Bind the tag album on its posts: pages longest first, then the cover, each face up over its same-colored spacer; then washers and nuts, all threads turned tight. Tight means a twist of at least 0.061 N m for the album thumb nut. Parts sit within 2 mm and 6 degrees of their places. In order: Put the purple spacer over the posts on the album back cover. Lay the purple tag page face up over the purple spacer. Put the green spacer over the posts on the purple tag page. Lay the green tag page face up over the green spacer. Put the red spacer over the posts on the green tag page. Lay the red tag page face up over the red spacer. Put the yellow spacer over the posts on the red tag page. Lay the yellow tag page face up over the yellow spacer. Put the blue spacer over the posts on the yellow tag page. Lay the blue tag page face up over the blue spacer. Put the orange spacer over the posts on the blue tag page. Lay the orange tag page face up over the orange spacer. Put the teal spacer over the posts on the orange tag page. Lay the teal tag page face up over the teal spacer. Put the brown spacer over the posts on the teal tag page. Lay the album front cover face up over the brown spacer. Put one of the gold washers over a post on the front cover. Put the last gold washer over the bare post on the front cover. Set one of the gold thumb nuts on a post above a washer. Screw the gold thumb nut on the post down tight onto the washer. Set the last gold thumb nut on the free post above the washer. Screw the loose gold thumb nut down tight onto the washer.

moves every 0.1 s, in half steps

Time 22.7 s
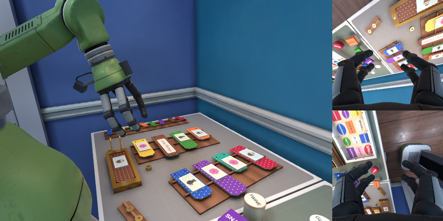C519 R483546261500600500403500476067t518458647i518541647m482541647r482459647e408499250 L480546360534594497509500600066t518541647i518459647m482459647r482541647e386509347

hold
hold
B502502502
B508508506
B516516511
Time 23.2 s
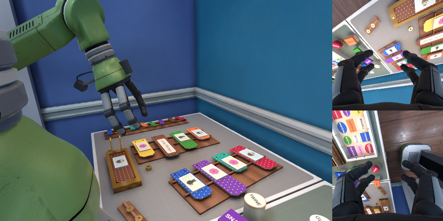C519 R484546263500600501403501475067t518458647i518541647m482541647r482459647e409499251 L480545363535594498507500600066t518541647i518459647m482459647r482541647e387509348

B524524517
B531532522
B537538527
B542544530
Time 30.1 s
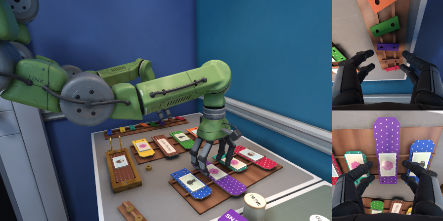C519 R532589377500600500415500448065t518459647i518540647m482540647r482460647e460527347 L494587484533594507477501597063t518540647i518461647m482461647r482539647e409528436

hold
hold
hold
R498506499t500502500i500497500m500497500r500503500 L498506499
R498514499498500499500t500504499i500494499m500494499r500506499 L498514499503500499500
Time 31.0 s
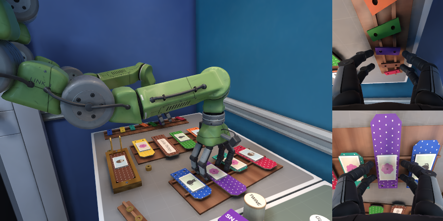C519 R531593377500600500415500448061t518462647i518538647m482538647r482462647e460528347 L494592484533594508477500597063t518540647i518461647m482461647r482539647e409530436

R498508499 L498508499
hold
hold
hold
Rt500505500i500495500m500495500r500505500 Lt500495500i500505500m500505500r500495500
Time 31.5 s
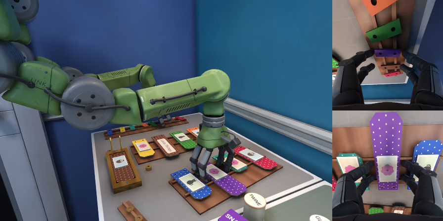C519 R531595377500600500415500448060t518463647i518538647m482538647r482462647e460529347 L494593484533594509477499597062t518539647i518461647m482461647r482539647e409530436

Rt500503500
Ri500498500m500498500r500502500 Lt500495500i500505500m500505500r500495500
Rt500502500i500498500m500498500r500502500 Li500504500m500504500r500496500
Rt500503499i500496499m500496499r500504499 Lt500497499i500505499m500504499r500496499
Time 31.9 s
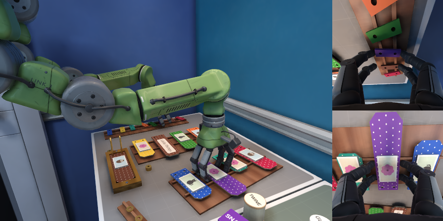C519 R531595377500600500415500448054t518465647i518535647m482535647r482465647e460529347 L494593484533594508477499597054t518535647i518465647m482466647r482534647e409530436

Rt500504499 Lm500504499r500496499
R498496499 L498494499t500496500
R498494499 L498486499m500502500r500498500
R498490499i500496500 L496474496i500504500
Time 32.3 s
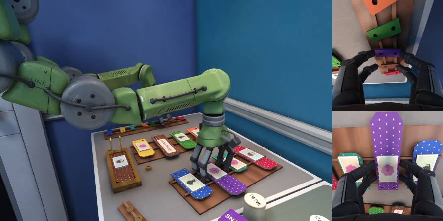C519 R532594377500600500415500448053t518466646i518535646m482534646r482466646e460529347 L494591484533594508477500597052t518534647i518466646m482470646r482530646e409530436

R498486499 L491464487500504500500
R496480498 L485462472500514500500t500498499i500504500m500499500r500501500
R494474499 L477470452500526500500i500503499
R486470502500502500500 L469478437500534500500t500499500i500503500
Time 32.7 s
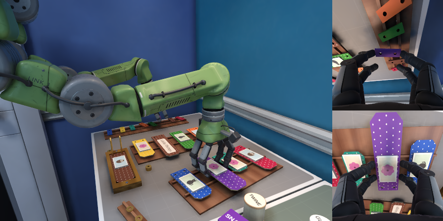C519 R531590377501600500415500448053t518466646i518534647m482534646r482466646e460528347 L490585477534594505489499599053t518534646i518466646m482469646r482531646e405529433

R472474502499504502500 L465482428500538500500m500498501r500502501
R458476503 L464480426500540500500t500497500i500504500m500501500r500499500
R449478503500504500500 L462480425499540502500
R445480506500506500500 L462480425497540501500t500496499i500505499
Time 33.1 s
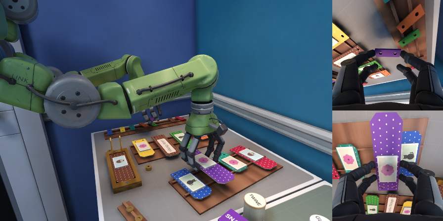C519 R522585378500600500413500451053t518466646i518534647m482534646r482466646e454527345 L483581462534594495517499599053t518534647i518466647m482470646r482530646e396528427

R444482505500506500500 L462482425497540501500t500497499i500504499
R444482505500506500500 L462482425500538500500m500499500r500501500
R442480504502506501500 L462482425500538500500t500498500i500503500
R441480506501506503500 L461480426498540499500
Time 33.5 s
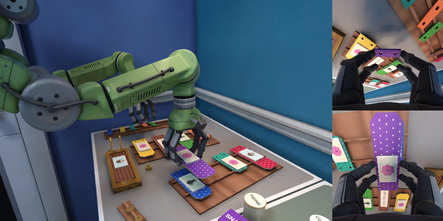C519 R511581379501600500411501455053t518466646i518534647m482534646r482466646e445527341 L475577446531594486543499590053t518534647i518466647m482469646r482531646e387527422

R444480505499506502500 L461480426497540501500
R443482507499506502500 L462482425499540502500i500504499
R444482505500506500500 L461482426499540502500
R444482505502506501500 L459482426499540502500
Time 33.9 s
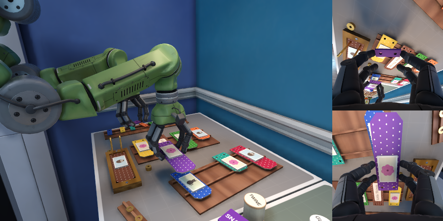C519 R499577381501600500409501459053t518466646i518534647m482534646r482466646e438526337 L467573431526594478567499574053t518535647i518466646m482469646r482531646e380524419

R448482505 L459480426498538499500i500503500
R453484503499504502500 L459480426498538499500
R460486504499504502500 L459480426497540501500
R464490504499504502500 L465482433499538502500
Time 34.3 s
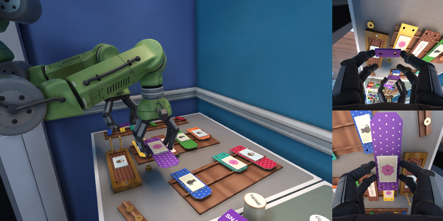C519 R490574382500600500408500461053t518466646i518534647m482534646r482466646e433524333 L459569415519594471585499553053t518534647i518466647m482469646r482531646e373522419

R470494503500504500500 L469488446499536502500
R478502500 L476500459499528502500
R486508502e493496492 L482514464498518499500
R493510501 L487524473498508499500i500503500
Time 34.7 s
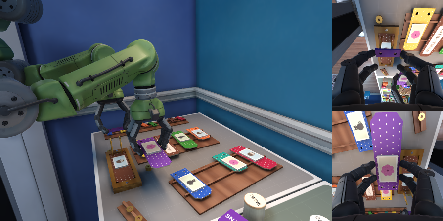C519 R486575382500600500407500463053t518466646i518534647m482534646r482466646e430524330 L454570406513594469593499538053t518534647i518466647m482469646r482531646e370521420

R497508501 L493524487
R500506500 L497516496
R500502500
Lm500499500r500501500e513564500
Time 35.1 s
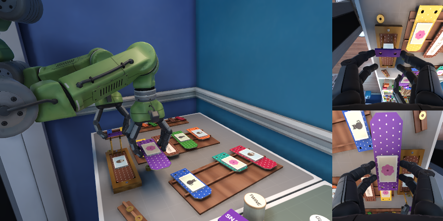C519 R486576382500600500407500463053t518466646i518534647m482534646r482466646e430524330 L453573405513594468593500537053t518534647i518465647m482469646r482531646e369522421

hold
hold
L501506498
L504514497i500503499
Re500498500 L502520496i500504499m500501500r500499500e504520502
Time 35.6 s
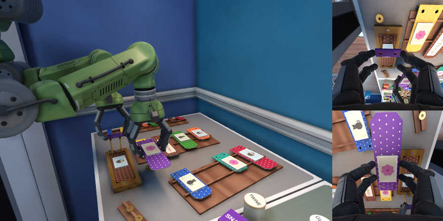C519 R486576382500600500407500463053t518466646i518534647m482534646r482466646e430524330 L454575405513594468593500538053t518534647i518466647m482468646r482532646e369522421

L501522498
L500518500t500497499i500504499m500502500r500498500
L500510500
L498506499
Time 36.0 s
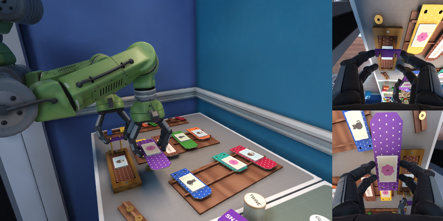C519 R486576382500600500407500463053t518466646i518534647m482534646r482466646e430524330 L454578405513594468593500538052t518534646i518466646m482470646r482530646e369525421

Lm500499500r500501500
Lt500498500i500503500
hold
Lt500496500i500504500m500501500r500499500
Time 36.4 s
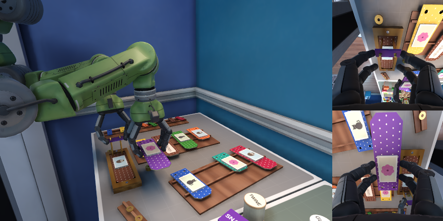C519 R486576382500600500407500463053t518466646i518534647m482534646r482466646e430524330 L454578405513594468593500537053t518534646i518466646m482469646r482531646e369525421

L499500502i500505500m500502500r500498500
hold
L497500501t500497499
Lt500498499i500504499m500499500r500501500
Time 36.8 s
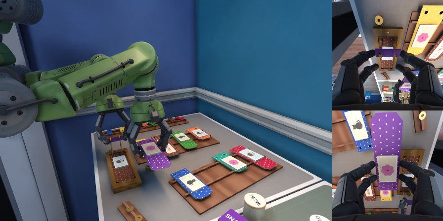C519 R486576382500600500407500463053t518466646i518534647m482534646r482466646e430524330 L454578405513594468593500538052t518534647i518466647m482471646r482529646e369525421

hold
Lt500498500i500503499m500498500r500502500
hold
L501500498i500504500
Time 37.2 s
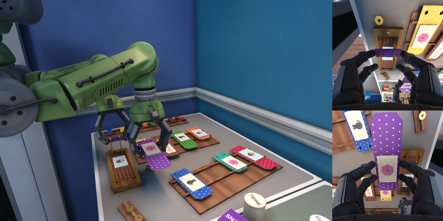C519 R486576382500600500407500463053t518466646i518534647m482534646r482466646e430524330 L454578405513594468593500538053t518534647i518466646m482469646r482531646e369525421

Lt500496500i500505500m500501500r500499500
L500500500m500502500r500498500
hold
Lt500497499i500504499m500500501r500500501
L498500499t500498499m500499500r500501500
Li500503499
Lt500498500i500503500m500499500r500501500
hold
L500508500m500499500r500501500
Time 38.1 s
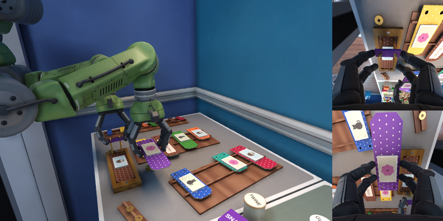C519 R486576382500600500407500463053t518466646i518534647m482534646r482466646e430524330 L454578405513594468593500538053t518534647i518465647m482469646r482531646e369525421

Re500498500 L500520500e500518500
L499534502
L499546502m500499500r500501500
L500546500
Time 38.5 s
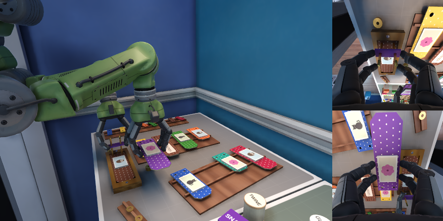C519 R486576382500600500407500463053t518466646i518534647m482534646r482466646e430524330 L454585405513594468593500537053t518534647i518465647m482469646r482531646e369529421

L498536499
L498520499
hold
hold
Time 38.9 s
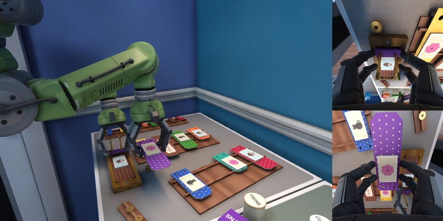C519 R486576382500600500407500463053t518466646i518534647m482534646r482466646e430524330 L454590405513594468593500538053t518534647i518465647m482468646r482532646e369530421

R497500501 Lt500498500i500503500m500501500r500499500
L500500500t500499500i500501500m500501500r500499500
R495498502e500510500 Lt500501500i500499500m500499500r500501500e500498500
R492498503e500512500 Lt500501500i500498500m500498500r500502500
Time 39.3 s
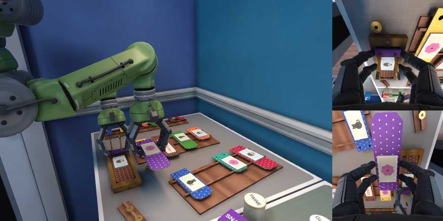C519 R485576382500600500407500463053t518466646i518534647m482534646r482466646e430524330 L454590405513594468593500537054t518535647i518465647m482469646r482531646e369530421

R488498505e501512498 Lt500502500i500498500m500497500r500503500e500498500
R487498507 Lt500503500i500496500m500496500r500504500
R485496508 Lt500505500i500494500m500494500r500506500
R480498508 Lt500503500i500494500m500494500r500506500
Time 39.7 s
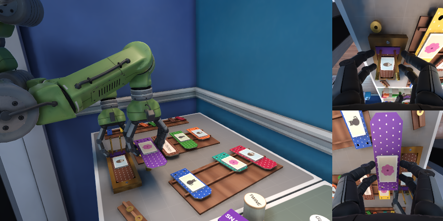C519 R483575384500600500407500463053t518466646i518534647m482534646r482466646e430526329 L454590405513594468593500537060t518538647i518462647m482465646r482535646e369530421

R478498509 L498492499i500494500
R476496512 L500480500
R473496513 L501456503i500501500
R470496514 L503438508
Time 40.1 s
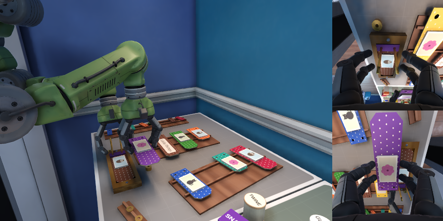C519 R478575386500600500407500463053t518466646i518534647m482534646r482466646e430526328 L454586405513594468593500538066t518540647i518457647m482461646r482539646e369528420

R469494516e503510495 L511424530
R467494517502500501500 L519426550500496500500
R466496519 L524448555501472503500i500501500
R467496517 L525478553502448505500
